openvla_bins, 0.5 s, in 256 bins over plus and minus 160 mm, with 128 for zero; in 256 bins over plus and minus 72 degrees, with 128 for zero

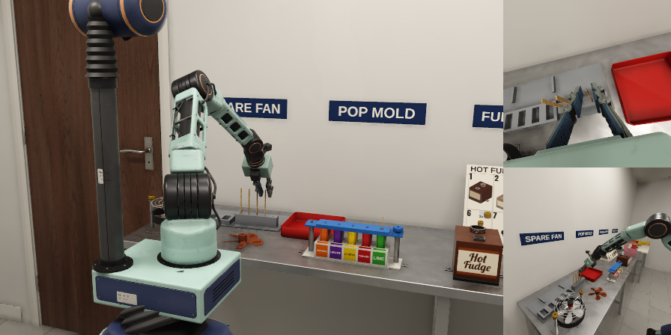R 50 89 1896, 19 62 76, 95 6 -29, 23. Base. Camera 615, 0 -98 -20

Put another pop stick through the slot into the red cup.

128 129 129 128 128 128 0 128 128 128
